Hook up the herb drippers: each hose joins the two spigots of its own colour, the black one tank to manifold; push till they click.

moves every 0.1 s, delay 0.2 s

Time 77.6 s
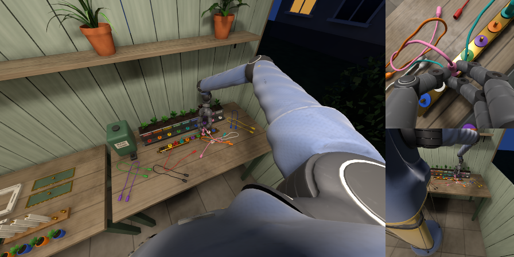C549 R523703426494584447411520540000t500491674i515519680m485501673e575566392

hold
hold
R500498497
hold
hold
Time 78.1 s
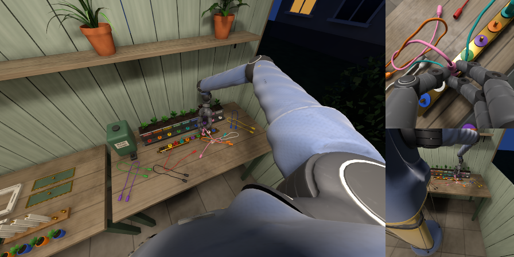C549 R523703426495584447411520540000t500490675i515519680m485502674e575566392

hold
hold
hold
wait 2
R500499498499499501500t500512495i500480493m500499500
R501500498498497503500t500514494i500479492m500498499
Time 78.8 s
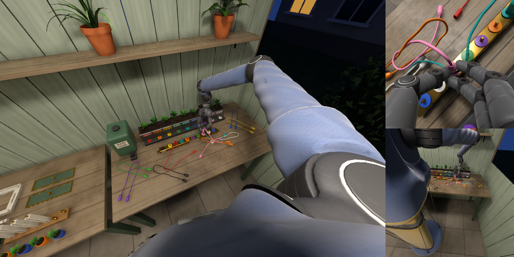C549 R523703426495584447411520540000t500490675i515519680m485502674e575566392

R501501499497494504500t500514493
R501501500497493505500i500478491m500498499
R500501499498494504500
R500501498499496503500
R500502498
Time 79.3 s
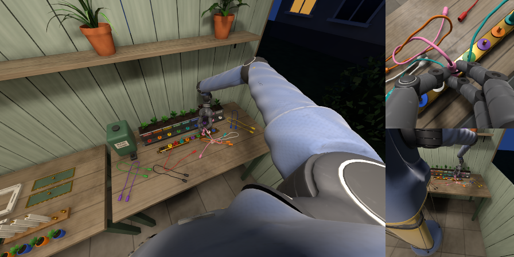C549 R524704426494581442406515531000t500491675i515519680m485501673e570568392

R500503498
R500504498
R500504498
R499505497
R499506497
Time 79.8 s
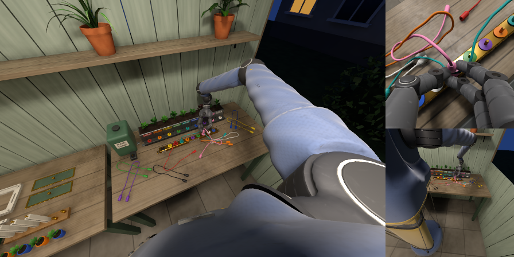C549 R524707426494581442405513529000t500491675i515519680m485501673e568570392

R500507497t500516492i500477490m500496498
R500509496t500519490i500474489m500494497
R499511496t500523488i500471488m500491496
R499513496t500526485i500469486m500489494
R500512496t500528483i500466484m500486493
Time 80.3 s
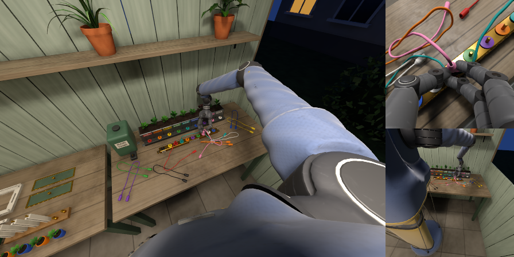C549 R524710426493581442405513529000t500491674i515518680m485501673e566573393

R500511495t500531480i500464482m500484491
Ri500464483
hold
Rt500529482m500485492
hold
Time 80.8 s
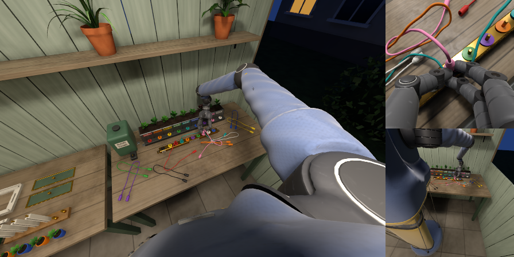C549 R524711427493581441405513529000t500494673i515516679m485500672e565574392

hold
hold
hold
hold
R502504495t500528482i500467484
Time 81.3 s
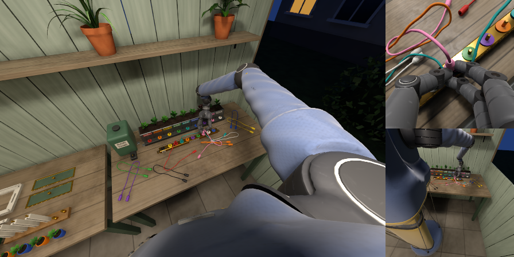C549 R524711427493581442405513529000t500494673i515516679m485500672e565574392

R502501496t500520488i500474488m500492496
R502500496t500500498i500492495m500508502
R502499496t500484503i500505499m500521505
R501498496t500481504i500508500m500522506
R501498496t500482504i500508501m500521506
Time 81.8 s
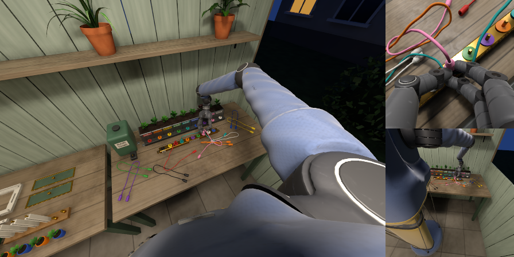C549 R524711426493581442405513529000t500491673i515517677m485504673e566573392

R500498495502499500500t500491502i500507501m500520506
R498496495504498501500t500498500i500502500m500519505
R497495495507497501500m500519505
R498494495510496501500t500501500i500499500
R499492494511495502500i500499500m500498500
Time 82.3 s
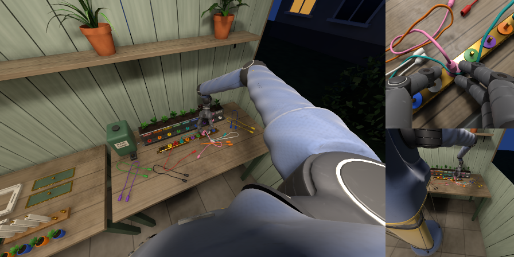C549 R524709425494584447404511527029t500474677i515524678m485528679e573569391

R498491494511495502500m500493499
R498491495510495502500
R498492496510495501500m500494499e517489496
R498493496511495501500m500495499e517487496
R497493495511495501500m500496499
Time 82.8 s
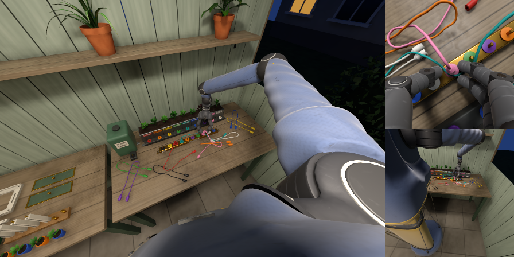C549 R523706424496593464402504519027t500475677i515523678m485525679e589561389

R498492495510495500500m500497499
R498493495509495500500
R499496496507497500500m500501500
R499498497504498500500
Rm500502500
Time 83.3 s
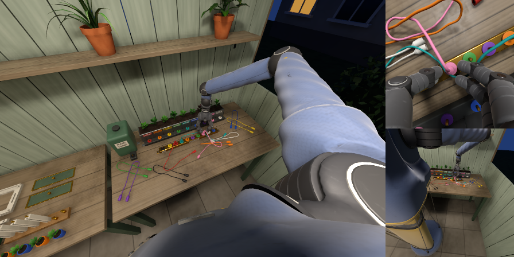C549 R522704423498598481401500511025t500475677i515523678m485521678e597556387

hold
hold
hold
R499498499501500501500t500505500i500495500m500495500
R498499499
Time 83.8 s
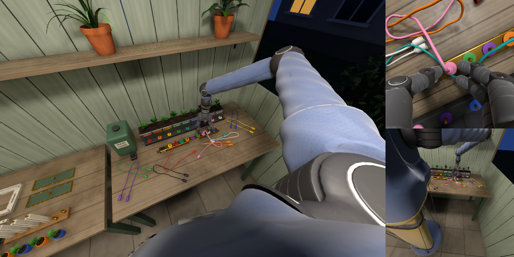C549 R522704422498598482401500510026t500475677i515523678m485523678e597556387

Rt500505500i500495500
Rt500505500i500495500m500495500
Rt500505500i500495500m500495500
Rt500501500i500495500
Ri500495500m500495500
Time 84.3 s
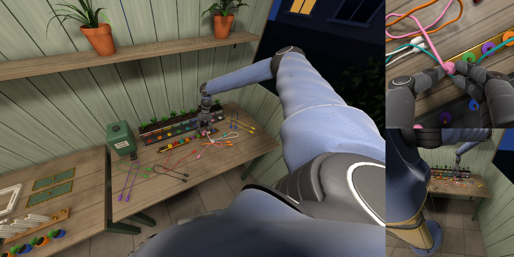C549 R522704423498599483401499510012t500482677i515516678m485516678e598556386

Ri500495500m500495500
Ri500495500m500495500
Ri500495500m500495500
Rt500504499i500498499m500498499
Rt500506498i500497499m500498499
